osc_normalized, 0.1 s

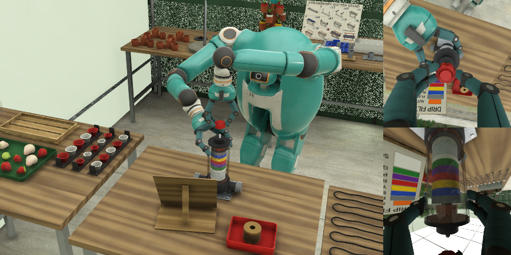R 587 81 178, 27 81 -52, -95 31 -1, 72, tips 0 -46 146, 12 43 147, -12 43 147. L 587 87 288, -1 -1 -100, -50 87 0, 29, tips 0 23 145, 12 -22 146, -12 -24 146. Base. Camera 1661 781 975, -69 -53 -49, -61 79 1

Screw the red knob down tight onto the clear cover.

[0.000, 0.000, 0.000, 0.000, 0.000, 0.000, 0.09, 0.000, 0.000, 0.000, 0.000, 0.000, 0.000, 0.000, 0.000, 0.000, 0.000, 0.000, 0.000, 0.000, 0.000, 0.000, 0.77, 0.000, 0.000, 0.000, 0.000, 0.000, 0.000, 0.000, 0.000, 0.000, 0.000, 0.000, 0.000]
